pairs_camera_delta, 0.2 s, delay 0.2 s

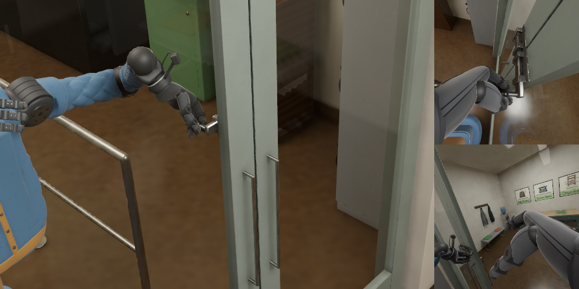R -441 -69 1505, 68 6 73, 73 2 -68, 96, tips 17 -13 122, 29 106 123, 6 107 125, -18 107 121. L -50 -43 1846, 39 90 -20, -47 1 -89, 0, tips 18 -42 122, 25 -60 125, 6 -55 123, -13 -54 121. Camera 2415, -6 -82 -57

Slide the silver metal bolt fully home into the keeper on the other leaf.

R: position x=-4 y=-2 z=+1 rotation rx=-0.1 ry=+0.1 rz=-0.1 | L: position x=+13 y=-21 z=+21 rotation rx=+0.5 ry=-0.6 rz=-0.3 thumb thumb_x=+1 thumb_y=-19 thumb_z=-9 index index_x=-1 index_y=+16 index_z=-7 middle middle_x=+0 middle_y=+3 middle_z=-2 ring ring_x=+0 ring_y=+0 ring_z=+0
